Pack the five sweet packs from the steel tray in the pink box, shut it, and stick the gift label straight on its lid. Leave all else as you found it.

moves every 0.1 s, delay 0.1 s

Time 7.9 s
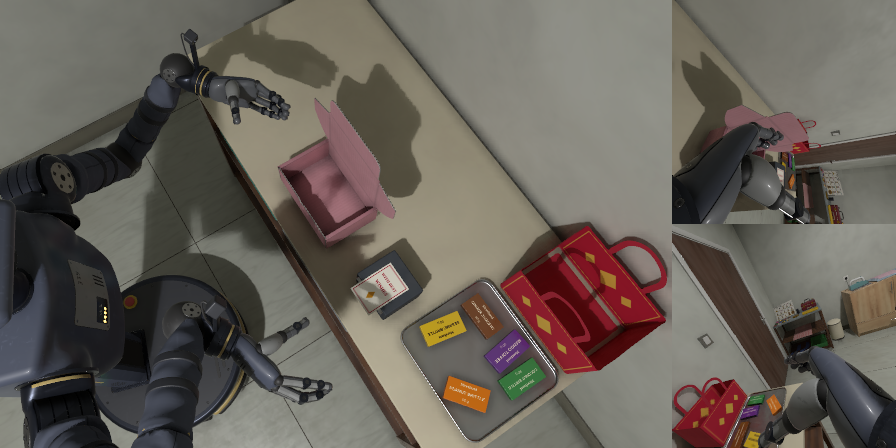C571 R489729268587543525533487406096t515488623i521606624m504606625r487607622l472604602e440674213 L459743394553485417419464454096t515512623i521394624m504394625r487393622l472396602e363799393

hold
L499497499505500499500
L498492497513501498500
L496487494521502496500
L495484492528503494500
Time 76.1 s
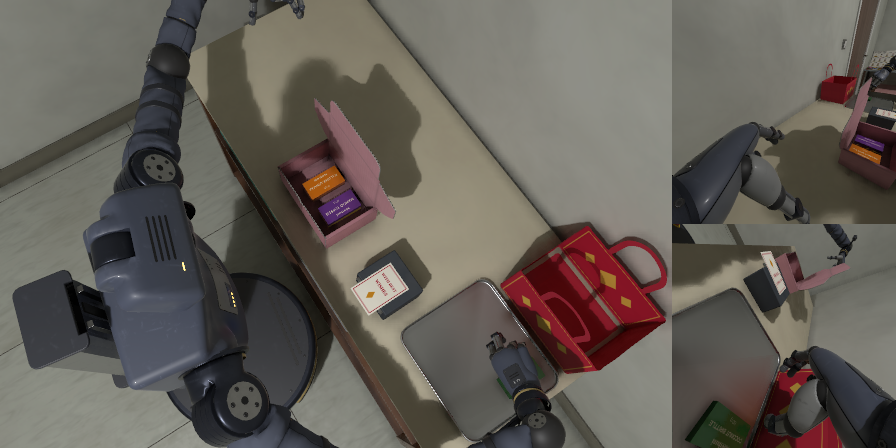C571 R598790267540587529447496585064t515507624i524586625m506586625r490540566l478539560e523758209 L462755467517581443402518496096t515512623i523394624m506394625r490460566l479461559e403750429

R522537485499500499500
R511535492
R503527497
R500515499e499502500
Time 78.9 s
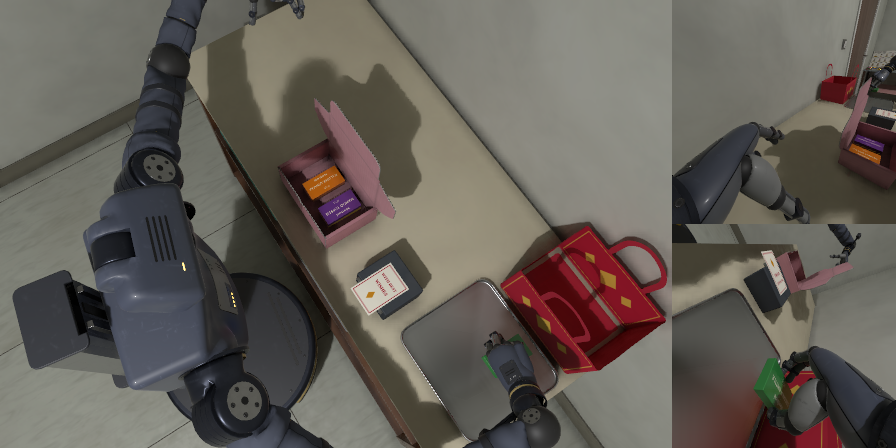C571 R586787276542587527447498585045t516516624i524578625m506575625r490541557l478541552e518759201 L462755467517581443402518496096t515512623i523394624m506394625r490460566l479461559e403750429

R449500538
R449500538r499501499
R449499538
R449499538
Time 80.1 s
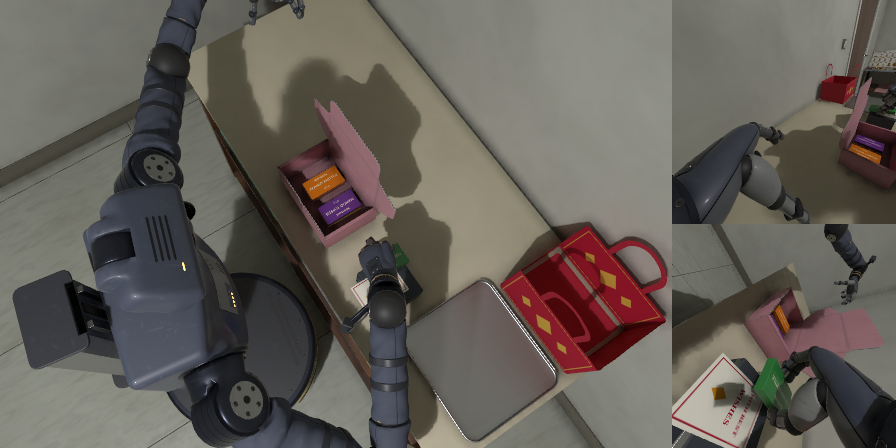C571 R522788329541587528447498585045t516516624i524578625m506575625r489543556l478542551e522773223 L462755467517581443402518496096t515512623i523394624m506394625r490460566l479461559e403750429

R462501550
R464502551
R465502552
R465502552501499500500
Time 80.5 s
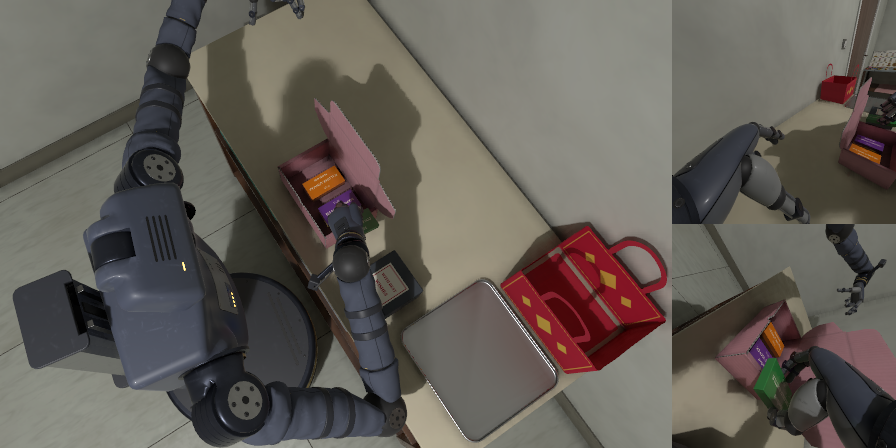C571 R506788352541587528447498585045t516516624i524578625m506575625r489543556l478542551e522778251 L462755467517581443402517496096t515512623i523394624m506394625r490460566l479461559e403750429

R465502552
R467502550
R469502547
R475502537
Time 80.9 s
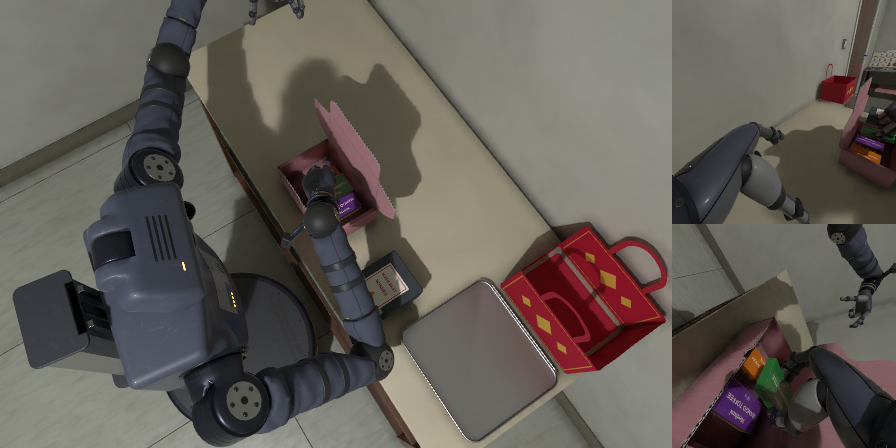C571 R491789374541587528447497585045t516516624i524578625m506575625r489543556l478542551e515779275 L462755468517581443402517496096t515512623i523394624m506394625r490460566l479461559e403750429

R483501525e491494524
R493500512e498494511
hold
Rt500520496m500493499
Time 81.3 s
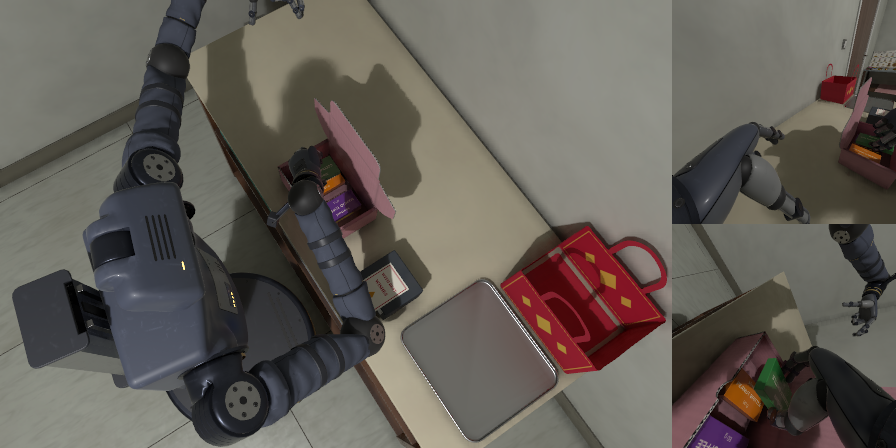C571 R486790381541587529447497585045t516516624i524578625m506575625r489543556l478542551e513777282 L462755468517581443402518496096t515512623i523394624m506394625r490460566l479461559e403750429

R500500499
R500501500
R504507502e505495498
R508515504e509492496
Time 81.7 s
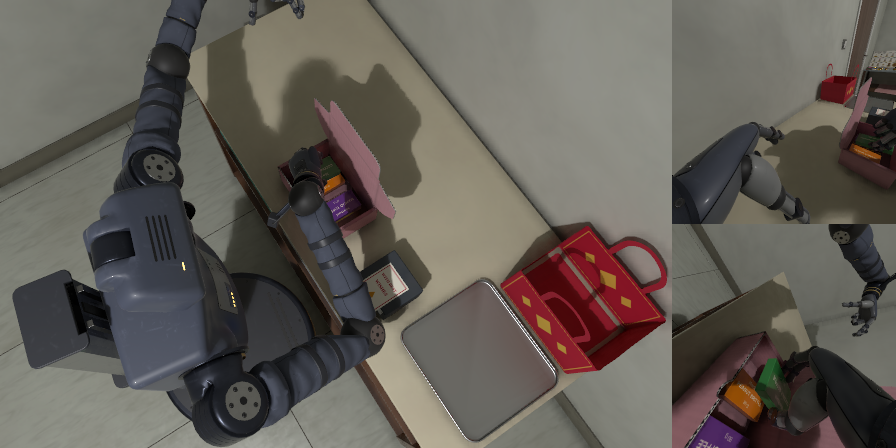C571 R487791382541587529446497584045t514517624i524578625m506575625r489543556l478542551e514776281 L462755468517581443402518496096t515512623i523394624m506394625r490460566l479461559e403750429

R508524503e504500494
R505529502
R502526501
R500518500t502519496
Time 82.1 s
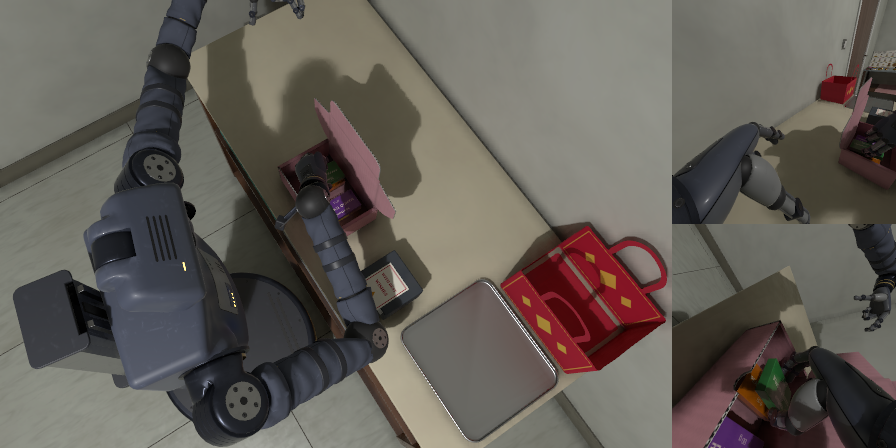C571 R490802383541587529447497584045t514517624i524578625m506575625r489543556l478542551e514778279 L462755468517581443402518496096t515512623i523394624m506394625r490460566l479461559e403750429

R500509500
hold
hold
R500502500499500500500t502515498i499491499m500494499
Rt501505500i500497500m500498500
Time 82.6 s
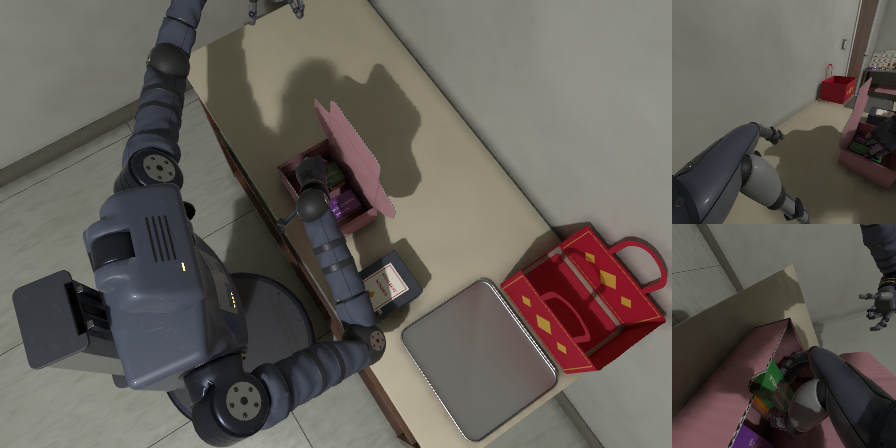C571 R489804383541586529446497584045t515516624i524578625m506575625r489543556l478542551e513779278 L462755467517581443402518496096t515512623i523394624m506394625r490460566l479461559e403750429

R501501499t500499500i500501500m500501500
Rt500498500i500502500m500503500
Rt500497500i500503500m500504501
Rt500496500i500504500m500505501
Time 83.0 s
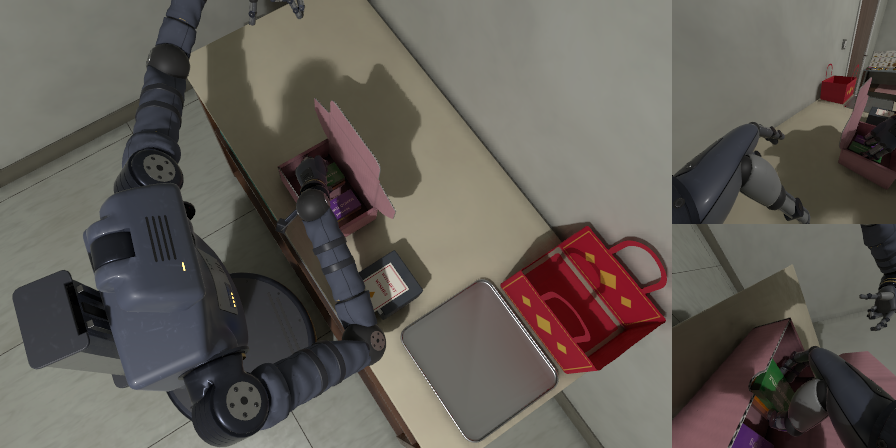C571 R489804383541587529446497584050t515513624i524580625m505577625r489543556l478542551e513779278 L462755467517581443402518496096t515512623i523394624m506394625r490460566l479461559e403750429

Rt500493500i500507500m501510501r500500503l501498503
Rt500495500i500504500m501510500r500499504l500499503
Ri500502500m501505500r501498507l501498505
Rr500499504l500499503
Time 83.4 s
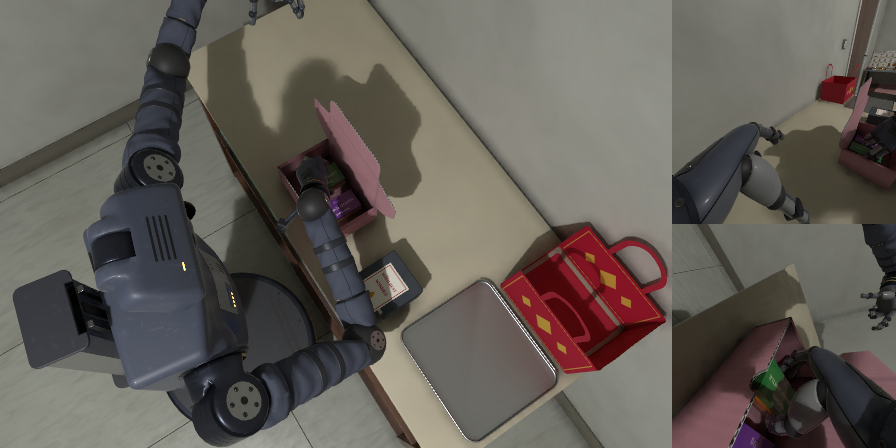C571 R490805383541587529446497584064t515508624i524586625m506588625r490541560l478540555e513779278 L462755467517581443402518496096t515512623i523394624m506394625r490460566l479461559e403750429

R499498500m500499500r500501503l500500503
R498488499r500500502l500500502
R498475497r500500502
R500462489501502502500l501500501
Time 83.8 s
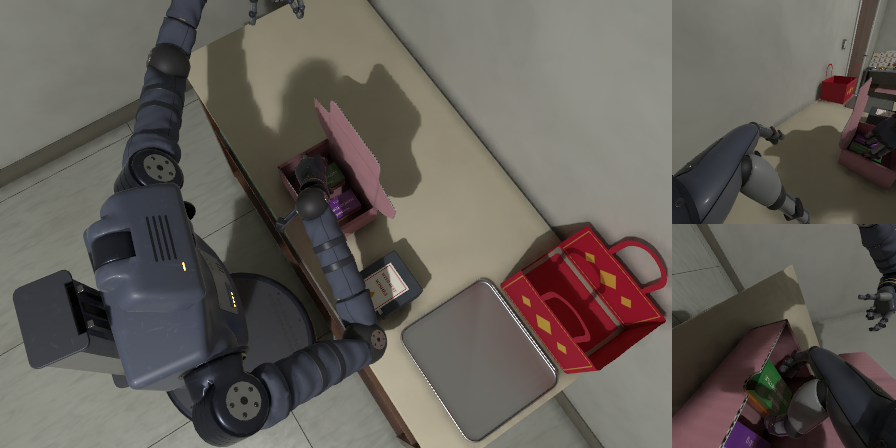C571 R489799382541587529446497584064t515507624i524586625m506587625r490541564l478539558e515777279 L462755468517581443402518496096t515512623i523394624m506394625r490460566l479461559e403750429

R504457477501504506500r500500502l501500501
R512466461502508510500
R519480449502511514500r500499501
R522488445503511515500
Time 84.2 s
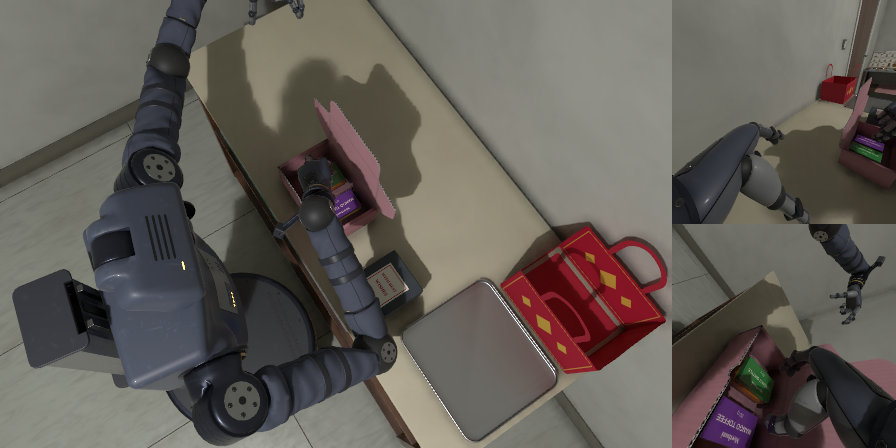C571 R493785367531591528457488589064t515507624i524586625m506587625r490541566l479539559e520777267 L462756468517580443402518496096t515512623i523394624m506394625r490460566l479461559e403750429

R521491447503510515500l500500501
R516494458502508512500
R510496472500506508500
R505499486500504504500
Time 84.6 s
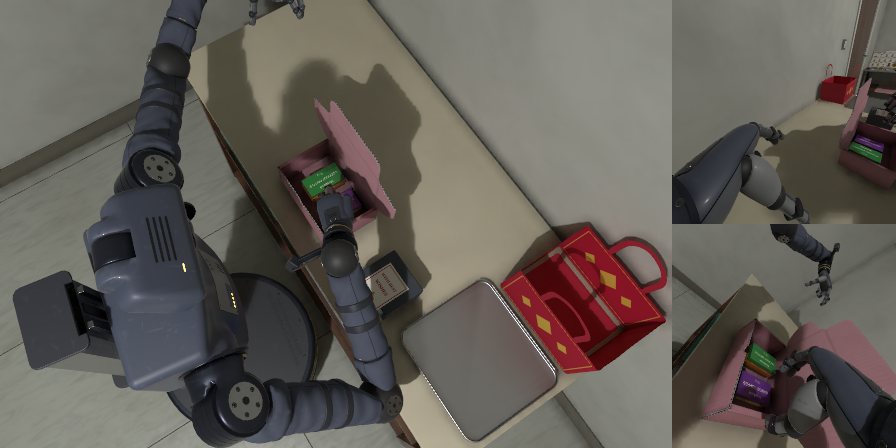C571 R499782349519594528471478593064t515507624i524586625m506587625r490540566l479539560e521780248 L462755467517581443402518496096t515512623i523394624m506394625r490460566l479461559e403750429

hold
hold
hold
B499500500
B492500503
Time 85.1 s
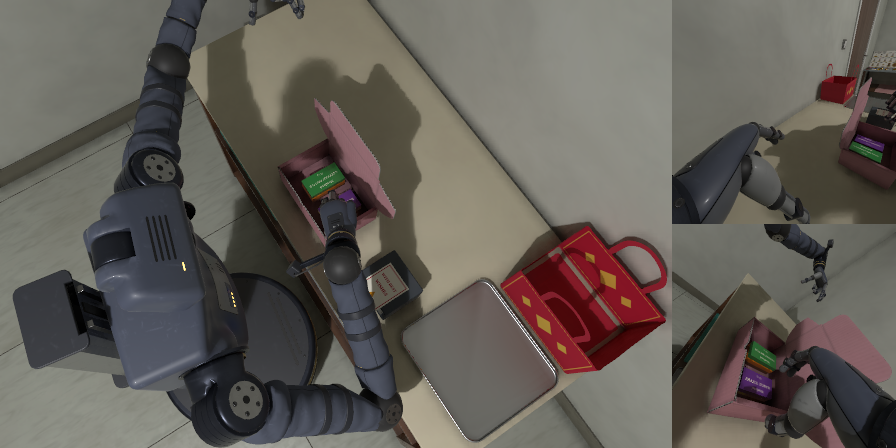C571 R500782348518594528473477593064t515507624i524586625m506587625r490540566l479539560e521780246 L462755467517581443402518496096t515512623i523394624m506394625r490460566l479461559e403750429

B479500507
B464500512
B453499515
B445499518
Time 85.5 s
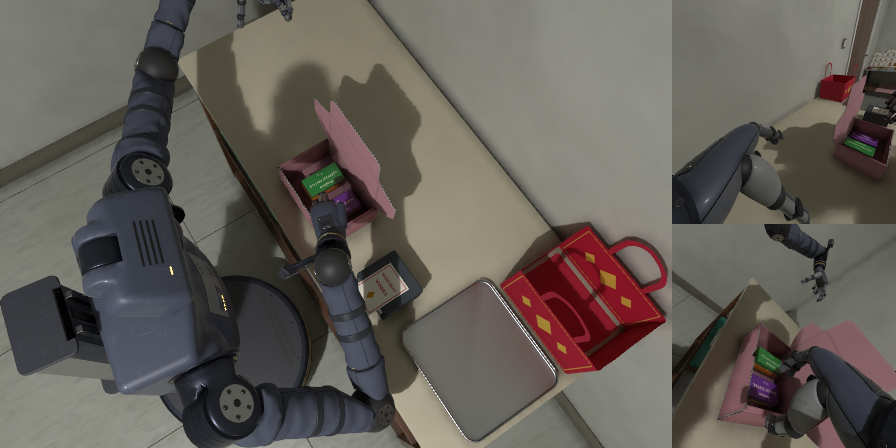C571 R489782346517594528470478593064t515507624i524586625m506587625r490540566l479539560e510780244 L448756464518581444402517493096t515512623i523394624m506394625r490460566l479461559e386750422

B442499518
B444499517
B450499516
B460500512
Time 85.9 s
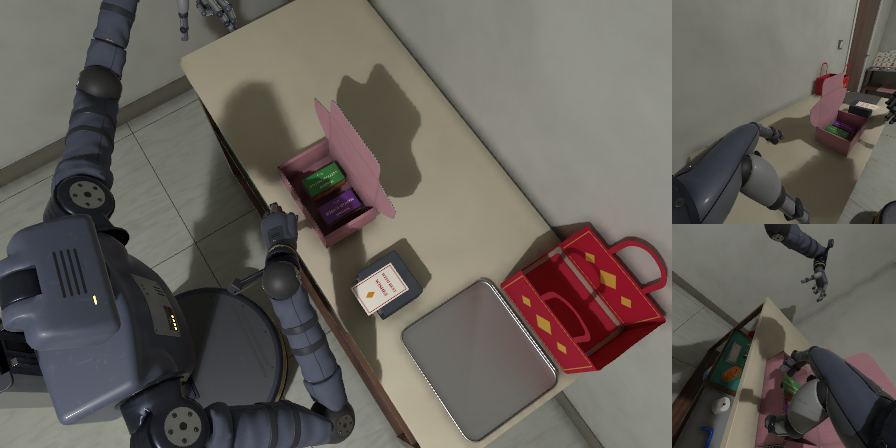C571 R465782339516594529465477591064t515507624i524586625m506587625r490540566l479539560e495780240 L418755456521581445402518488096t515512623i523394624m506394625r490460566l479461559e363750412

B473500508
R503501501 B488500504
hold
hold
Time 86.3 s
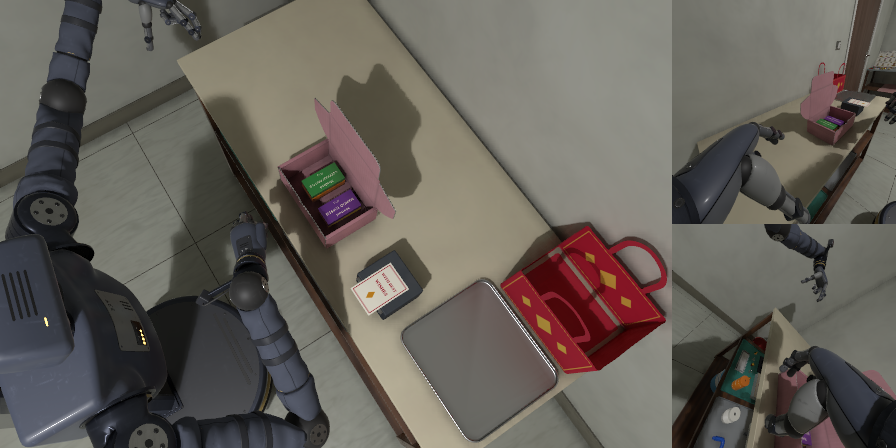C571 R452782335516594530463477590064t515507624i524586625m506587625r490540566l479539560e485780236 L402755450523581445403518486096t515512623i523394624m506394625r490460566l479461559e349750406

hold
hold
R509497490501504505500t500504500i500496500m500497500 L508494493501499500500t500497501i500506501m500503500e494501499
R522496482502509512500t500513500i500488500m500488500 L522491486501498500500t500489501i500515501m500512500e492504498
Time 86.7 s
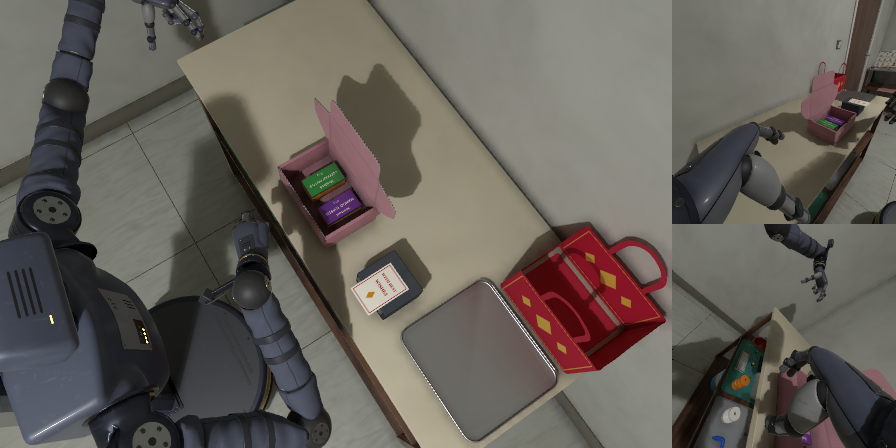C571 R453782335514594530464477590064t515507624i524586625m506587625r490540566l479539560e485780234 L403755450523581445403518485096t515512623i523395624m506394625r490460566l479461559e348750406

R535495472503514519500i500488500m500488500 L536485477502498499500t500488501i501514501m500512500e497509497
R543493466504518523500t500511500i500488500m500488500 L545480471502497498500t500488500i501511500m500512500e503510498
R548492466504521526500t500509500i500495500m500489500 L549478469502496499500t500489500i500511500m500512500
R550492471504521527500t500507500i500495500m500495500 L550478469502496499500t500487500i500511500m500512500
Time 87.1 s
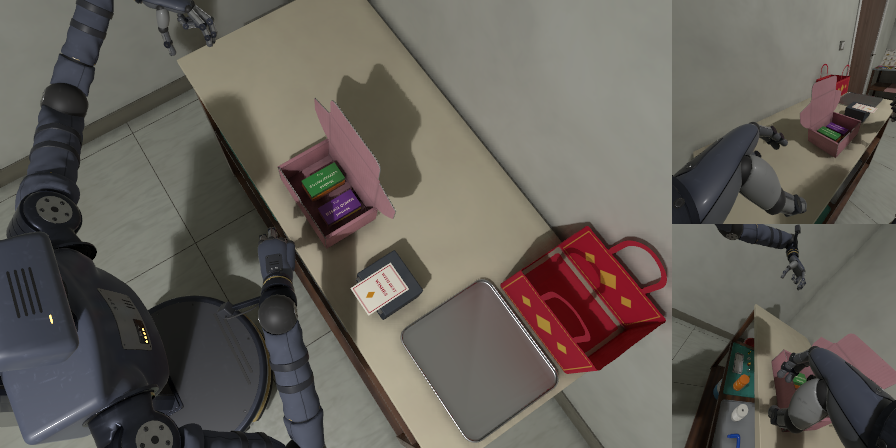C571 R469779323493594534494466594036t515521624i524571625m506572626r490540566l479539560e482781212 L420748440525582449403519482072t515498624i524412626m506409625r490460566l479461559e349753405

R551493478504521527500t500503500i500496500m500496500 L551480469503495498500t500487500i500511500m500512500
R551493485504521526500t500499500i500499500 L552483468504494498500t500489500i500512500m500512500e524508500
R552493494504521526500t501504499i499497499m500495499r500500499l500500499 L553485467504494497500t500490500i500512500m500512500e529509499
R554493503504521526500t500502500i500499500m500499500r500500501l500499500 L554486467504493497500t500491500i500506500m500511500
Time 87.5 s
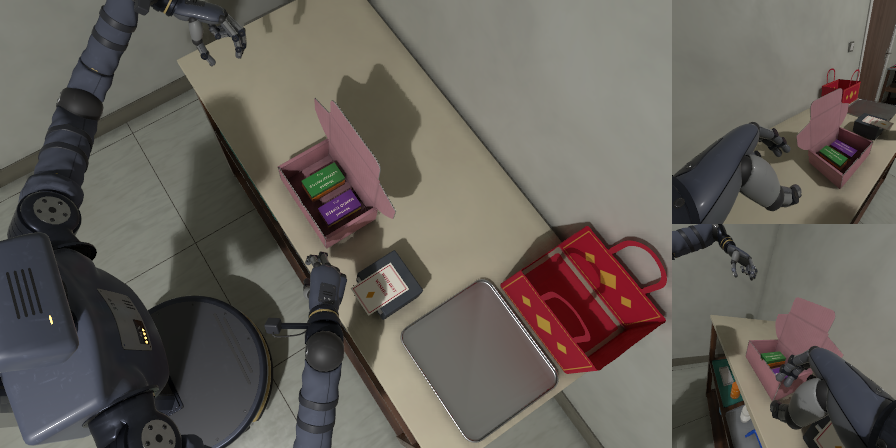C571 R487775315471585544533466588027t515525624i524568625m506567626r490540566l479539560e480780203 L440741428530584454405521477045t515484624i524425626m506423625r490460566l479461559e356755405

R554493516504521526500t501506499i499496500m500497499r500500499l500500499 L553489467505492497500t500491500i500504500m500505500
R553493526504520525500t501511497i499494499m500495498r500500497l501500497 L553492466506492497500t500497500m500503500
R552493532504519524500t500499500i500501500m500502500r500501500l501500500 L553495466506491497500
R549493534503518521500i501503500r500500501 L553497466507490497500t500495499i500504499m500504499
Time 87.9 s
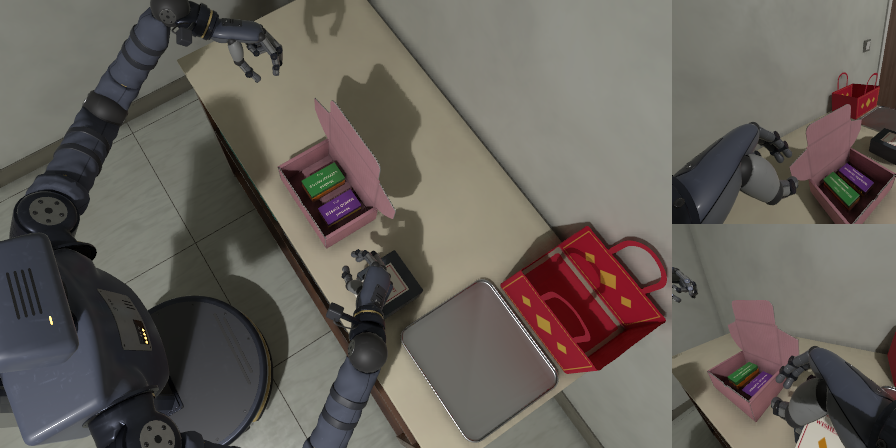C571 R513771323455564562572484568013t516534622i523562625m506562624r490540564l479539558e483781216 L467736412538586466409527468026t515475625i524433626m506433625r490460566l479461559e374757404

R543493537502513515500r500500502l500500502 L553499466508489496500t500498500i500501500m500501500
R535492538501508509500 L553501465508489496500i500499500
R525493533500505504500 L551503466508489497500
R516494525 L548503468508489497500i500499500
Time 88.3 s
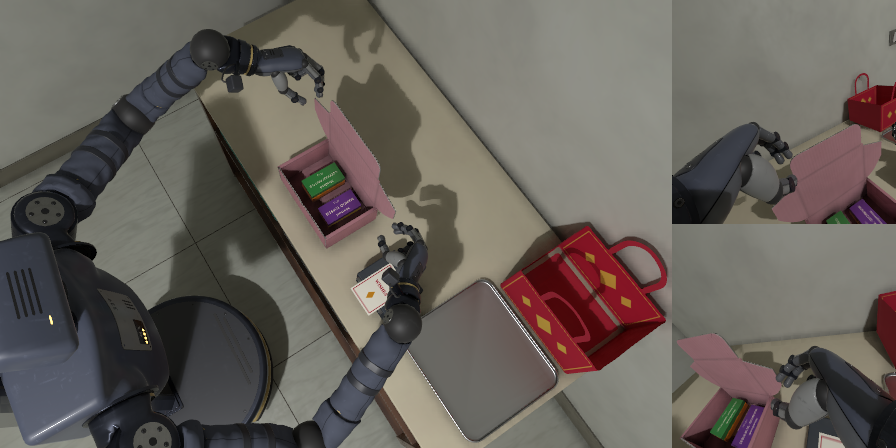C571 R531767338454552572584500554024t515528624i524566625m506567625r490540566l479539560e488775234 L490736397546587483417536457023t515473624i524434626m506434625r490460566l479461559e391758399

R507497514 L538502474506491497500
L526501482504494498500
L512501492
L503501499501499499500
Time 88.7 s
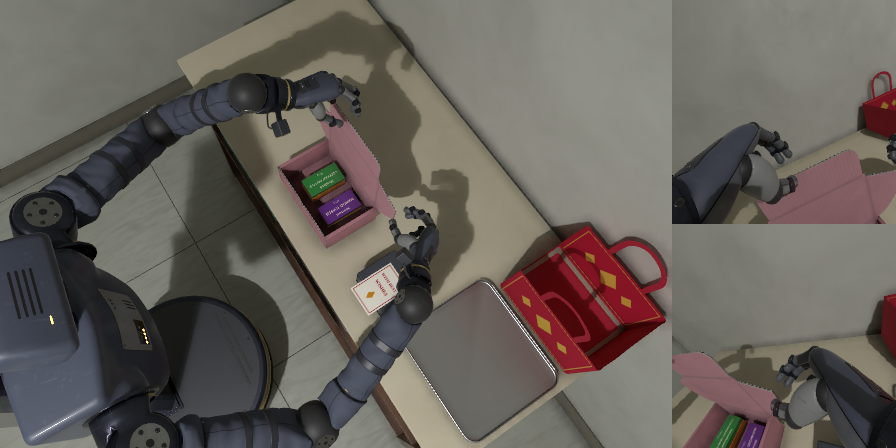C571 R534766343455552572585500553024t515528624i524566625m506567625r490540566l479539560e489774238 L505736387550586495423542451024t515473625i524434626m506434625r490460566l479461559e402758393

R499499501500500500500
hold
hold
R500500499
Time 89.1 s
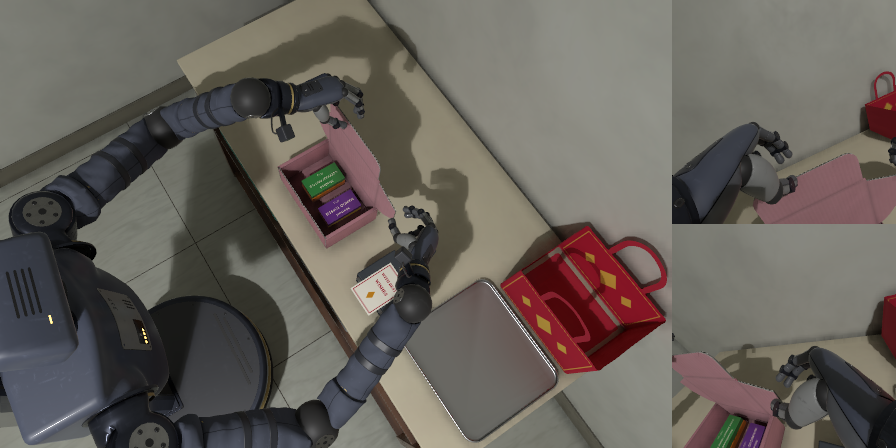C571 R534766344455552572585500553024t515528624i524566625m506567625r490540566l479539560e489774238 L505736388551586496424543451024t515473625i524434626m506434625r490460566l479461559e402758393

R500500499
hold
hold
hold
L500510500t500494500i500506500m500505500
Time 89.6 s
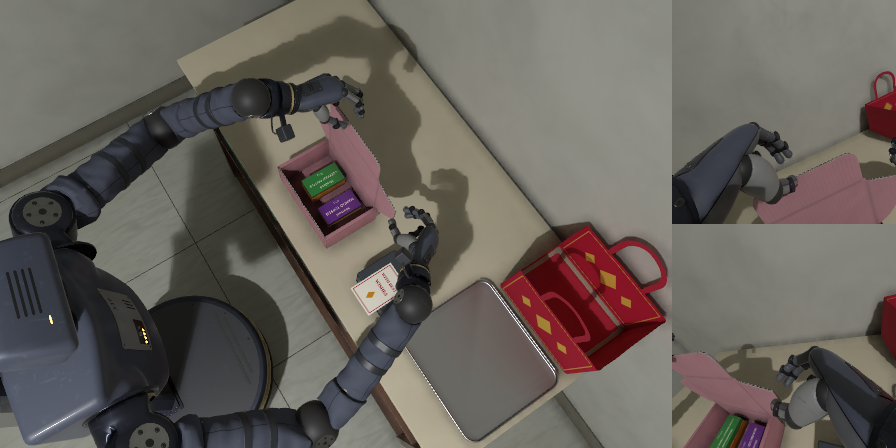C571 R534766343455552572585500553024t515528624i524566625m506567625r490540566l479539560e489774237 L505736388551586496424543451024t515473625i524434626m506434625r490460566l479461559e402758393

L499520500
R500500500 L499522500t500495500i500506500m500505500
L500517500t500495500i500506500m500505500
L500510500t500495500i500506500m500505500
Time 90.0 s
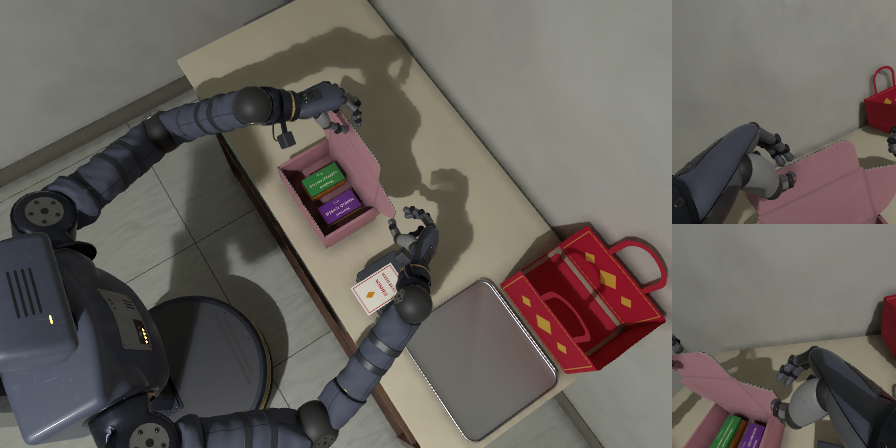C571 R534766343455553572585500553024t515528624i524566625m506567625r490540566l479539560e489774237 L505745388551586496424543451011t515466625i524441626m506440626r490460566l479461559e399763393

Lt500495500i500506500m500505500
Lt500495500i500507500m500506500
Lt500498500i500502500m500505500
Lt500493497i498506497m500503498
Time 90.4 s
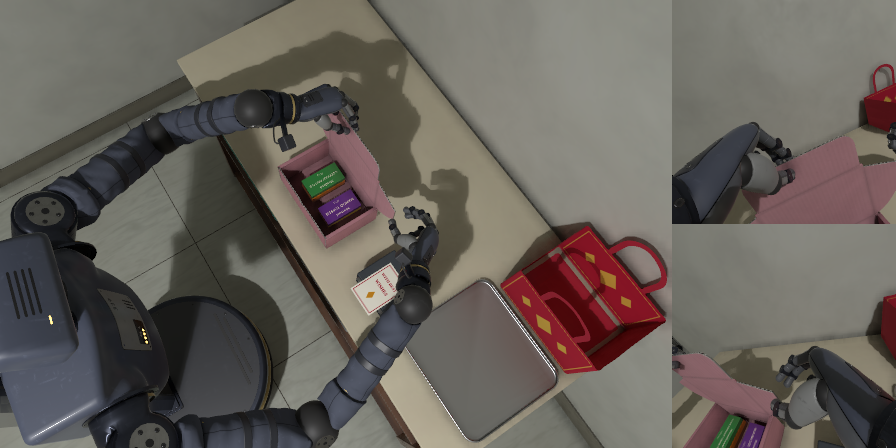C571 R534766343455552572585500553024t515528624i524566625m506567625r490540566l479539560e489774237 L505745388551586496424543451002t515463625i525445627m506447626r490460566l479461559e399763393

Lt502479491i496512494m500507495r500500498l500500498
Lt504467484i496516492m499512492r500500497
R500500500 L499499500501500499500t504466483i496517492m499513492r500500497l500500497
L494500496504500494500m498514492r500500497
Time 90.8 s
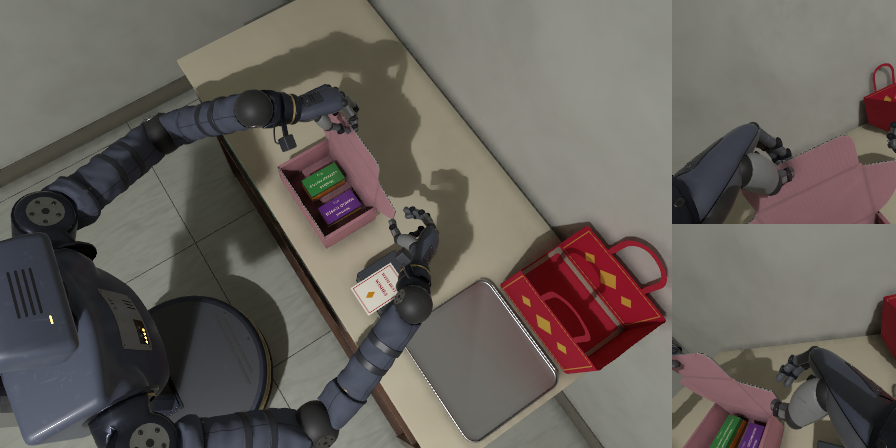C571 R534766343455552572585500553024t515528624i524566625m506567625r490540566l479539560e489774237 L505746388551586496424543451000t516460624i525447626m505448624r490460563l479461557e399764393

L487503492507499488500r500500497l501500498
L481508488511500482500t504469484i495519491r500500497l501499498
L478514486514500478500r500500497l500499498
L480522486515500476500
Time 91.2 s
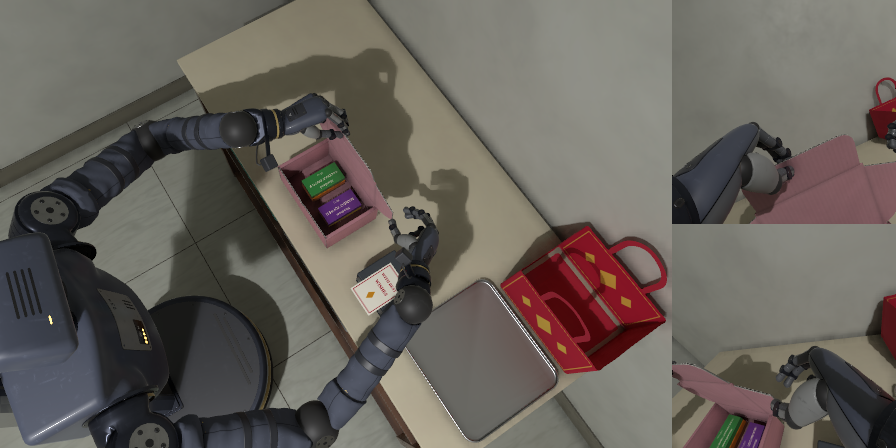C571 R534766343455552572585499553024t515528624i524566625m506567625r490540566l479539560e489774237 L498747384571570509439568460000t516459624i524446626m508448625r490460560l479460554e386776391

L484530488515500476500r500499497l500500498
L490537492515500477500
L497541496515500477500t503471484m496515491l500499498
L503538500514500480500
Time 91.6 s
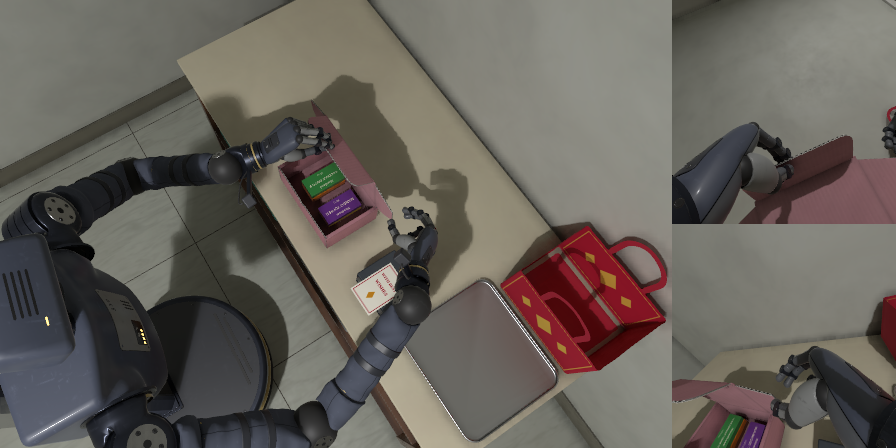C571 R534766343455553572585499553024t515528624i524566625m506567625r490540566l479539560e489774237 L493756380591535521470593479000t516458623i523446626m509446624r491459557l479459552e371800371

L505533501512500484500t504469483i496518492m496514492r499499499l500499499
L506530502510499486500
L507527502508499488500i497516493r499498499e531510429
L506520502505500492500e520501465
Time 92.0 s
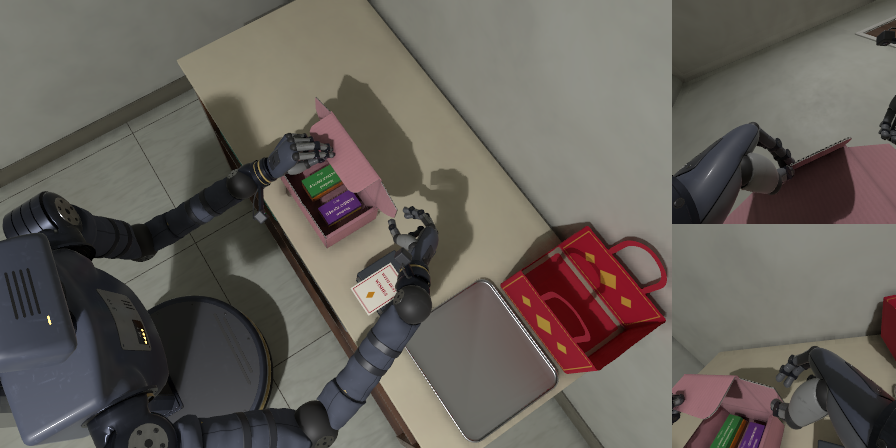C571 R534766343455552572585499553024t515528624i524566625m506567625r490540566l479539560e489774237 L494765381596509525493600495000t515460624i525448625m509445624r490458556l478458551e380811336

L501505500498500503500e493501508
L497492496492500514500
L496483496488500519500e465486581
L498479497487500520500e478470591
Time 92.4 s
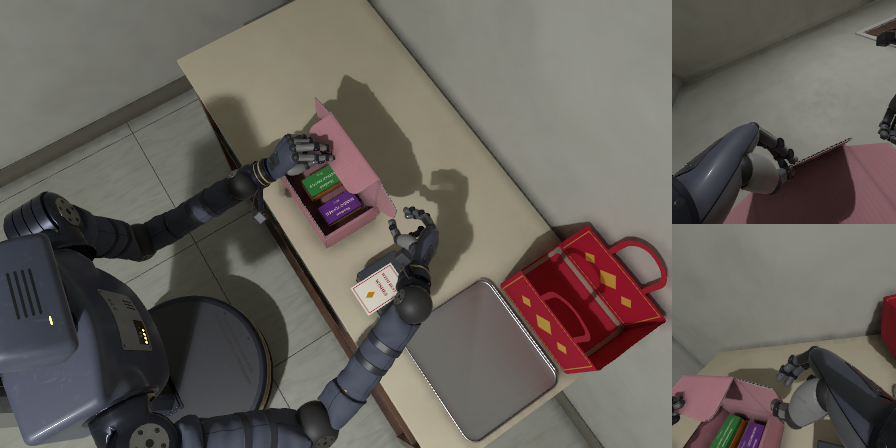C571 R534766343455552572585499553024t515528624i524566625m506567625r490540566l479539560e489774237 L493762380595521524481597486000t516460624i528449625m509447624r490457556l478458551e372809352

L500480498487500521500t506465481m496513494
L502481500489500519500
L503484501491500516500
L502490501495500509500t506466481i492515492
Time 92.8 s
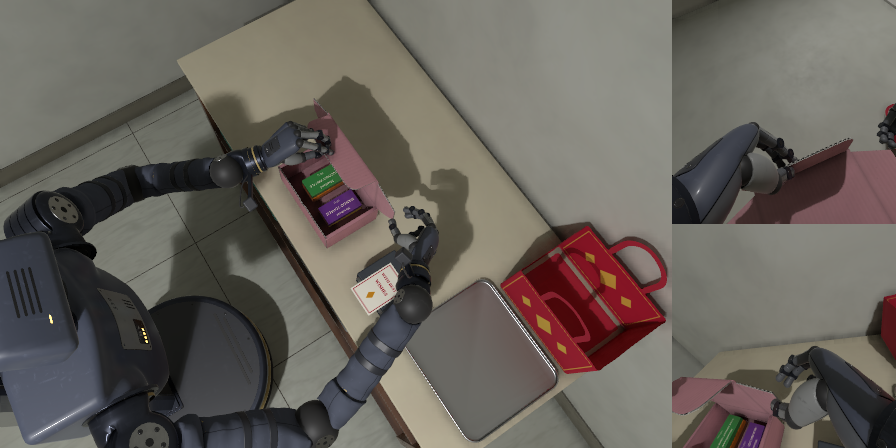C571 R534766343455552572585500553024t515528624i524566625m506567625r490540566l479539560e489774237 L493755380585550518457585470000t516460624i528449625m506447624r490457556l478458551e374793379

L501496500499501503500
L500499501
R499500501 L499500502t508466481i501515493
hold
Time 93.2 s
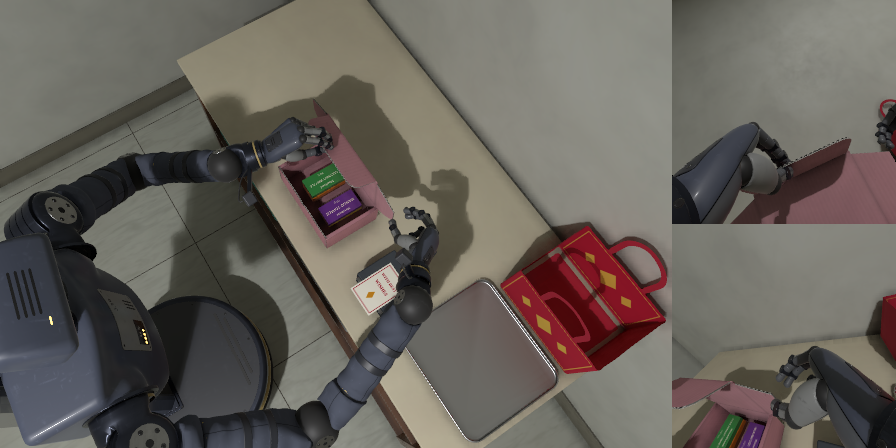C571 R534766343455552572585500553024t515528624i524566625m506567625r490540566l479539560e489774237 L493754380584552516454584470000t515459624i520447625m506447624r490457556l478458551e374791382

hold
R500500501 Li494516492
R500500501 L500501499
R500500500
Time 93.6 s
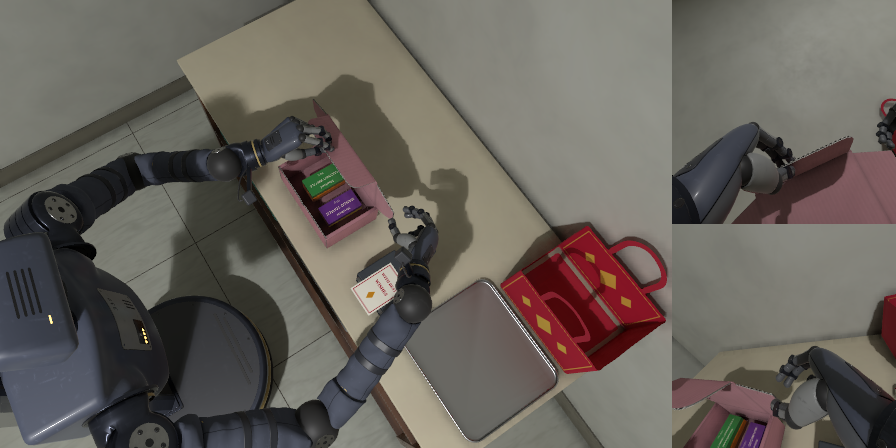C571 R534766344455552572585500553024t515528624i524566625m506567625r490540566l479539560e489774238 L493754380584552517454584470000t517459624i524447625m506447625r490457556l478458551e374791382

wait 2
Lt504476488i499512495m500510495
Lt501493498i500503499m500503499
Lt500501500i500499500m499499500
Lt500502500i499498500m499498500
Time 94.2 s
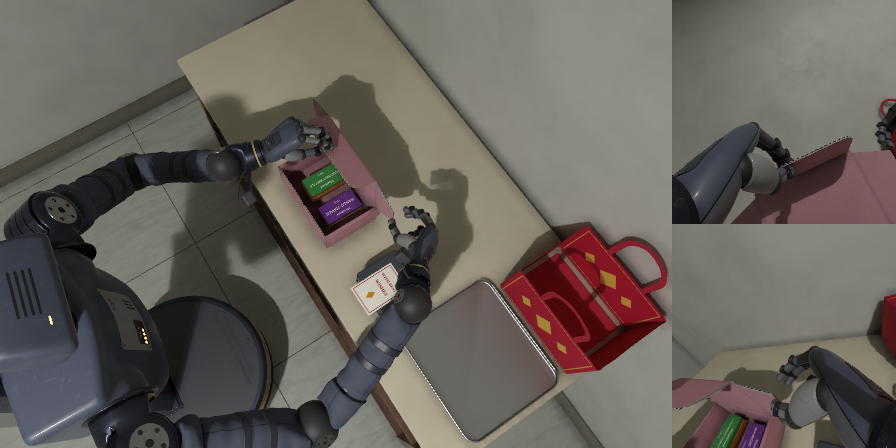C571 R534766344455552572585500553024t515528624i524566625m506567625r490540566l479539560e489774238 L493754380584552517454584470000t516461624i522446626m506446625r490457556l478458551e374791381

Lt500503500i499497500m500497500
Lt500504500i499496500m500496500
Lt499510500i501489500m500489500r500501502l500500503
Li502491500m500491500r500502506l500501504
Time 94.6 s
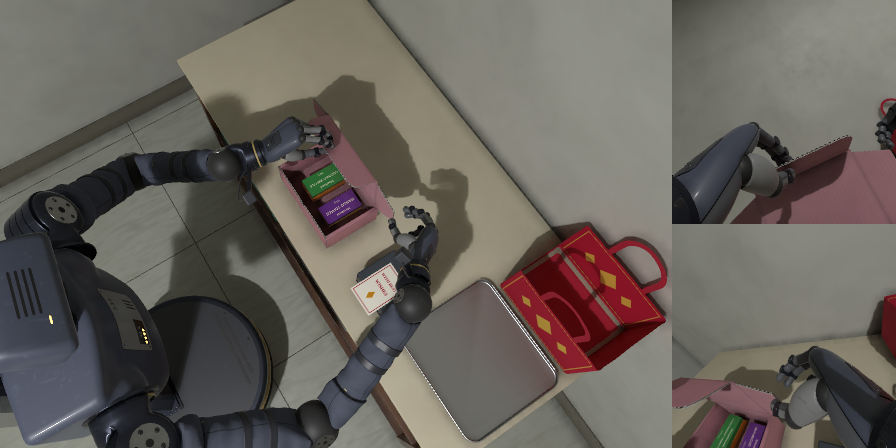C571 R534767344455552572585500553024t515528624i524566625m506567625r490540566l479539560e489774238 L493755380584552517454584470011t516466624i521440626m506440625r490457556l478458552e374791381

Lr500501504l501503504
Lt500503500i502498500r501503504l501502504
L498498499r501502504l500500503
L490493495l500500503
